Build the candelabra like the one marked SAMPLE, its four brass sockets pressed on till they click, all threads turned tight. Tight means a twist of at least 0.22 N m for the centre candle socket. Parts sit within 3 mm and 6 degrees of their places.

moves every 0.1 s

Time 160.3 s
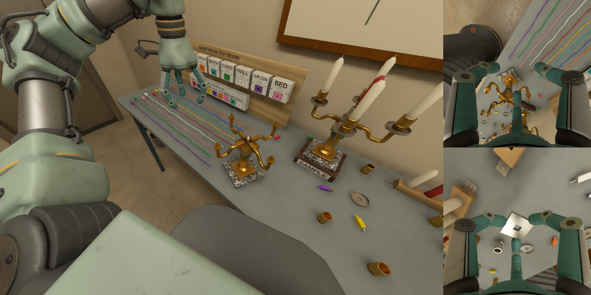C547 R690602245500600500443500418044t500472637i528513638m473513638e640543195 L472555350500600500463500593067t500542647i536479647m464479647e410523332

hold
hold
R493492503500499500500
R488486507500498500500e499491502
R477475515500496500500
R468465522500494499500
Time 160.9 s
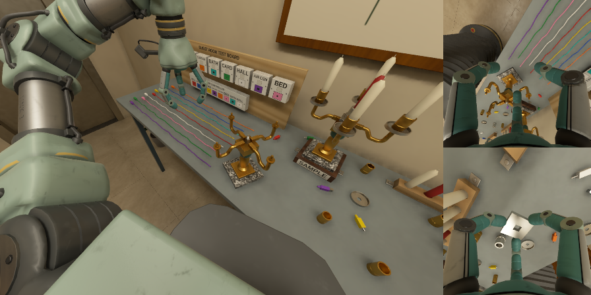C547 R686598248500600500445500416044t500472637i528513638m473513638e639541195 L472555350500600500463500593067t500542647i536479647m464479647e410523332

R460456527500493499500t500501499
R456452530500492500500i490497496
R454450531499492500500
R454449532499492500500
R453449532499492500500
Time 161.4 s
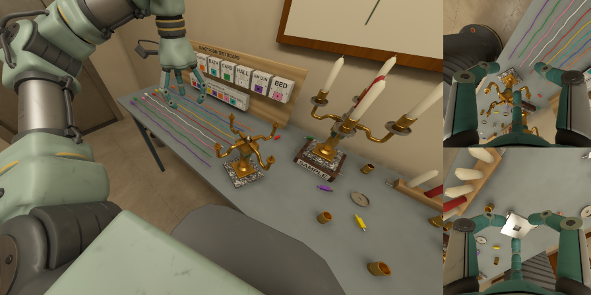C547 R670579260501600499455500411044t500471637i528513637m473513637e638533197 L472555350500600500463500593067t500542647i536479647m464479647e410523332

R453449532500492500500
R453449532500492500500
R453449532500492500500
R453449532500492500500
R454449532499492500500
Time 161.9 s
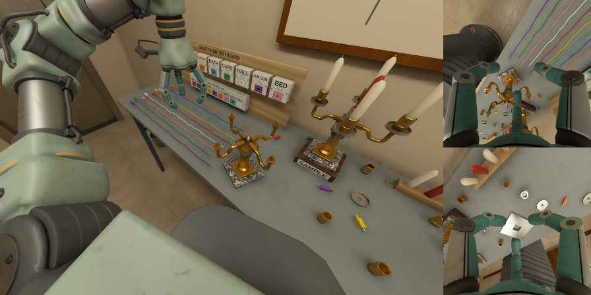C547 R652560273501600499465500406044t500471637i528513637m473513637e636521206 L472555350500600500463500593067t500542647i536479647m464479647e410523332

R454449532500492500500
R454449532499492500500
R453450531500492500500
R453450531500492500500
R453450531500492500500
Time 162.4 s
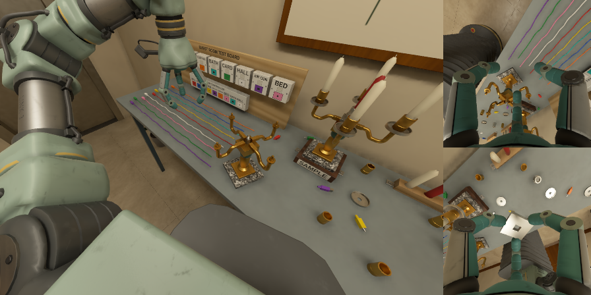C547 R634540286502600499475499403044t500471637i528513637m473513637e628506219 L472555350500600500463500593067t500542647i536479647m464479647e410523332

R454450532500491500500
R454449532499491500500
R454450532499492500500
R452454531500492500500
R449460531500492500500
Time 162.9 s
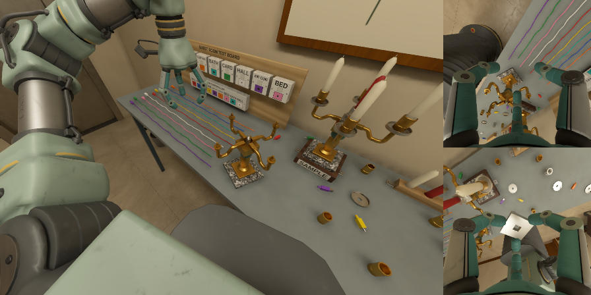C547 R616521299502600498487498401044t500471637i528513637m473513637e613491234 L472555350500600500463500593067t500542647i536479647m464479647e410523331

R444471530500492500500
R440481530500492500500
R436490530500492500500
R434496530500492500500
R433498529500492500500m510497496
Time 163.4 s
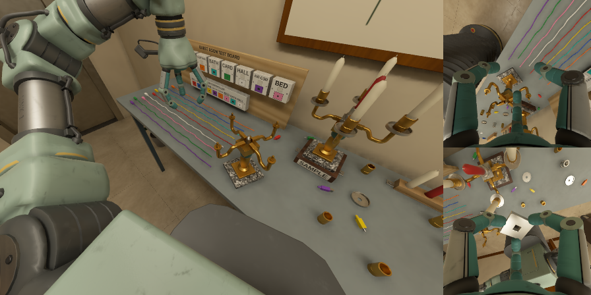C547 R592515312502600498498498400044t500471637i528513637m473513637e598485248 L473555350500600500463500593067t500542647i536479647m464479647e410523331

R433499529500492500500t500501500
R433499528500491500500
R433499528500491500500
R433500528500492500500
R433502527500492500500
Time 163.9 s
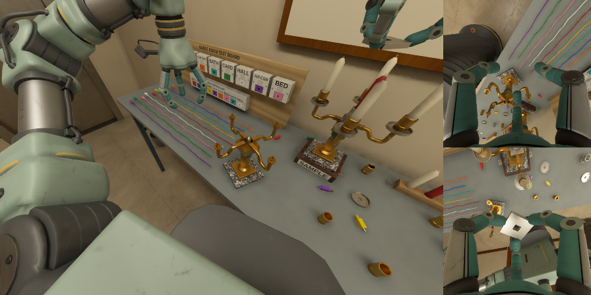C547 R565515324503600497509497400044t500471638i528513637m473513637e581484261 L473555350500600500463500593067t500542647i536479647m464479647e410523331

R437509523500492500500
R442519517500492500500t500502499
R449534508500492500500e492521525
R455546501500492501500e509526523
R459554495500492501500e518531523
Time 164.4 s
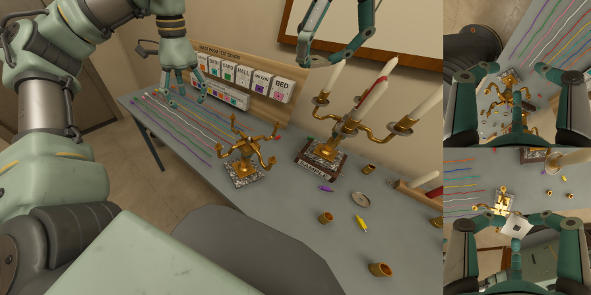C547 R544527330504600497520496402044t500471637i528513637m473513637e572490272 L473555350500600500463500593067t500542647i536479647m464479647e411522331

R461558493500492501500
R461560491500492501500
R460561491500492501500
R460561491500491501500
R461560491499492501500
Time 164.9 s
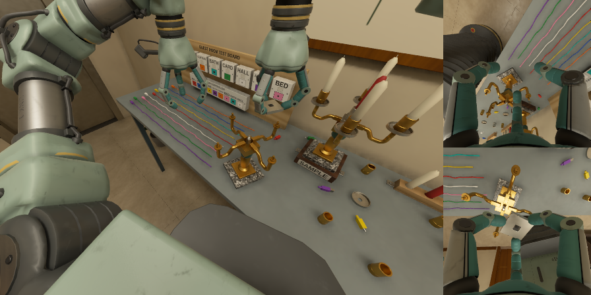C547 R528551327504600497531496405044t500471637i528513637m473513637e576503281 L473555350500600500463500593067t500542647i536479647m464479647e411523331

R463558491499492501500
R466555492499493501500
R472545493500494500500
R479532494500495500500
R488518496
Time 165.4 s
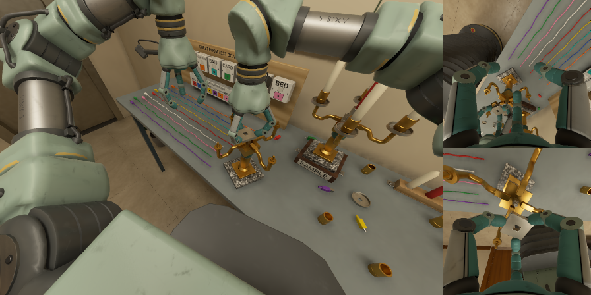C547 R516570325504600496540495408044t500471637i528513637m473513637e573516289 L473555350500600500463500593067t500542647i536479647m464479647e411522331

hold
hold
hold
hold
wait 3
R502499497
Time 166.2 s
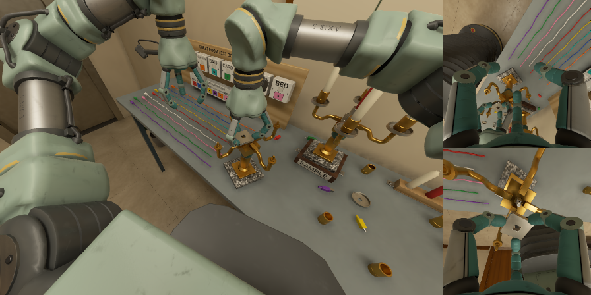C547 R515572325504600496540495409044t500471637i528513637m473513637e572517290 L473555350500600500463500593067t500542647i536479647m464479647e411523331

hold
R502499497
Ri491497497
hold
hold
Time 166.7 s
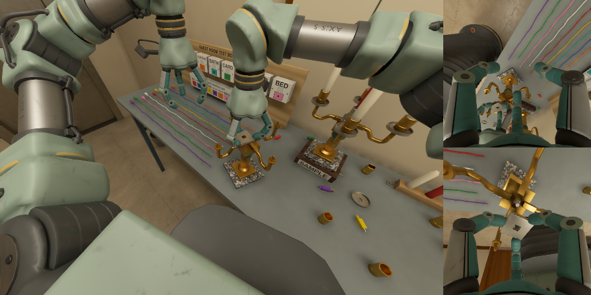C547 R515572325504600496540495409044t500471637i528512637m473513637e573517290 L473555350500600500463500593067t500542647i536479647m464479647e411523331

R503499501
R506499504
R511500510501500501500
R514502513
R514504514
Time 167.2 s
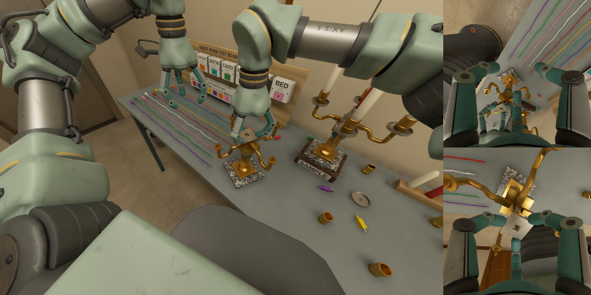C547 R518573328504600497540495409044t500471637i528512637m473513637e574518290 L473555350500600500463500593067t500542647i536479647m464479647e411523331

R512506512501500501500
R508507507
R504507503
R502506500
R501504498
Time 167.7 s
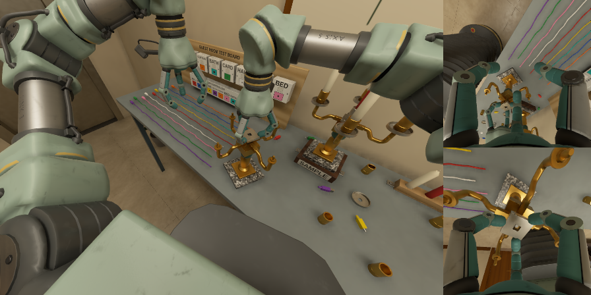C547 R521576331503600497540496409044t500471637i528512637m473513637e575520290 L473555350500600500463500593067t500542647i536479647m464479647e411523331

R501502498
Rt500501500
hold
hold
R500500499t500502499e499507503
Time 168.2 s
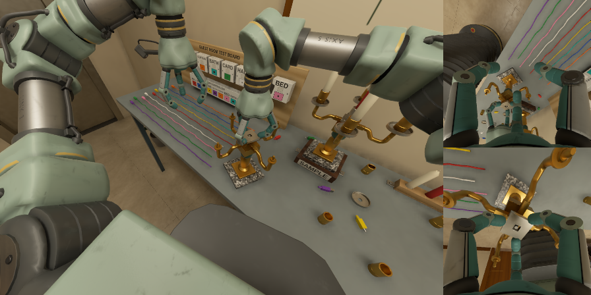C547 R521576331503600497540496409044t500470638i528512637m473513637e576521290 L473555350500600500463500593067t500542647i536479647m464479647e411523331

R500503498e500508503
R500505498500498500500
R500507498500497500500
R500506498500495500500
R500505498500495500500
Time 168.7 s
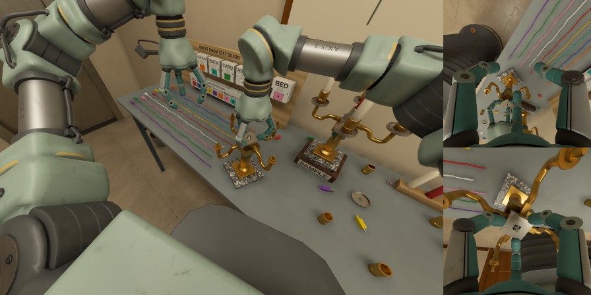C547 R521579331503600497544496410044t500471637i528512637m473513637e576523291 L473555350500600500463500593067t500542647i536479647m464479647e411523331

R500503498500495500500i490498497
hold
hold
R501500498500499500500i490498496
Rt500501500
hold
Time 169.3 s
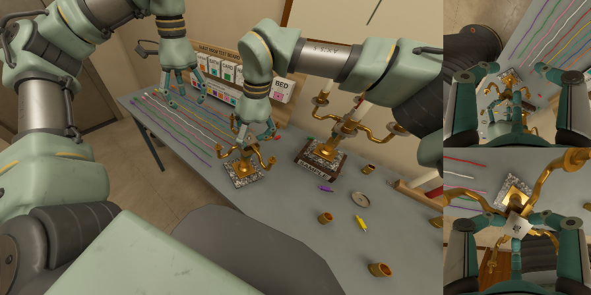C547 R521580331503600497547496412044t500471637i528512637m473513637e576524291 L473555350500600500463500593067t500542647i536479647m464479647e411523331

hold
Rt500502499i495499498m505499498
Rt500501500i500500501m501500500
Rt500498500i501501502m499501502
Rt500497500i502501504m498501504
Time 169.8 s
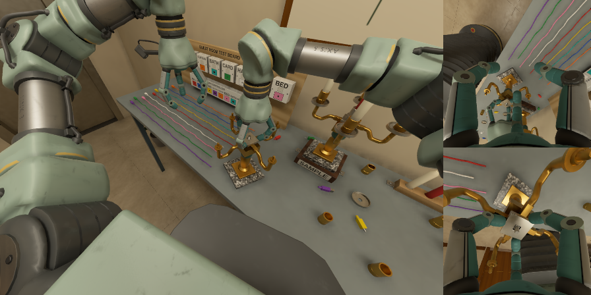C547 R521580331503600497547496412046t500470637i530513639m471513638e576524291 L473555350500600500463500593067t500542647i536479647m464479647e411523331

Rt500495500i503502506m497502506
Rt500491501i506505508m494504508
Rt500488505i505505505m494505505
Rt500490504i502504500m497504500
R500499499t500494502i498502495m501502495
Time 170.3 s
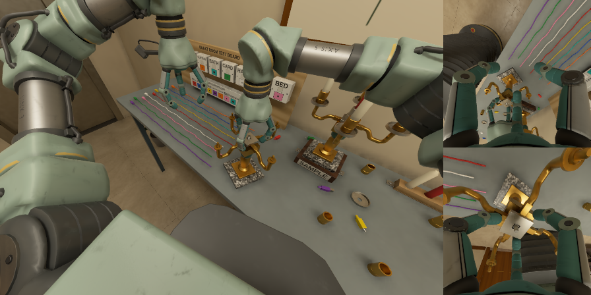C547 R521579331503600498547497412061t500463638i535518645m465519645e576523292 L473555350500600500463500593067t500542647i536479647m464479647e411523332

Rt500496500i497501494m502500494
R500499500t500497499
R500496499t500498500m500500498
R501487497
R501475493t500501501
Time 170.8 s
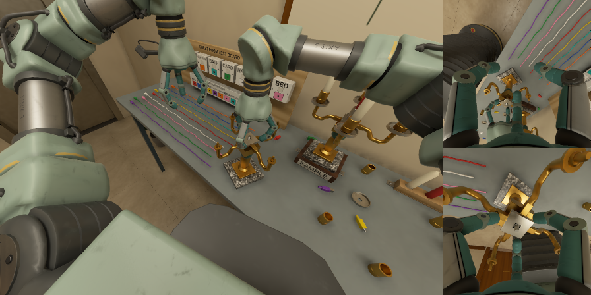C547 R521578331503600497547496412061t500460638i532519640m467518640e576523291 L473555350500600500463500593067t500542647i536479647m464479647e411523331

R501462484t500498506i504502504m496503504
R501452473501500501500t500498506
R502447461t500498505m497502504
R503446452501500501500
R503446446501500501500
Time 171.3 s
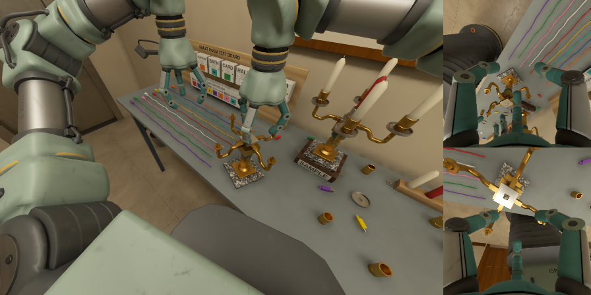C547 R521559319502600499547498412068t500458644i536521644m463521644e579511285 L473555350500600500463500593067t500542647i536479647m464479647e411523331

R503446444
R503447444501500501500
R503449445501500501500e512473475
R502456452e509478478
R502466462500500501500e506483483
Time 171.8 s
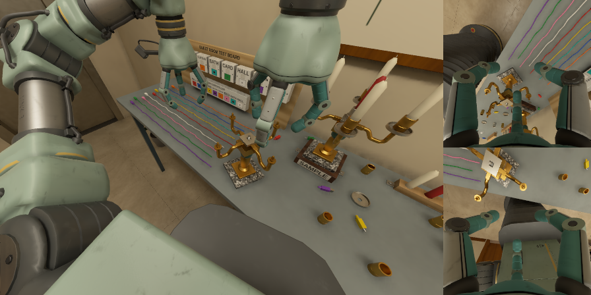C547 R522540299501600501547500412068t500458644i536521644m463521644e585499275 L473555350500600500463500593067t500542647i536479647m464479647e411523332

R502478475
R501487486
R501494493
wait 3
Rt500498501i502501501m499501501
Rt500489504i510506504m490506504
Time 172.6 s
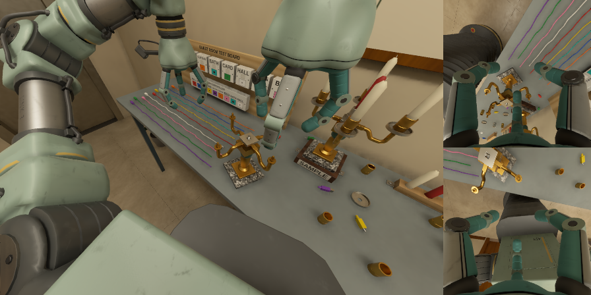C547 R522536294500600500547500412069t500457644i537521644m463521645e585496271 L473555350500600500463500593067t500542647i536479647m464479647e411523331

Rt500478505i522513505m478513505
Rt500469503i530517502m471517502
Rt500473499i525515498m475514498
Rt500482497i515509497
Rt500491497
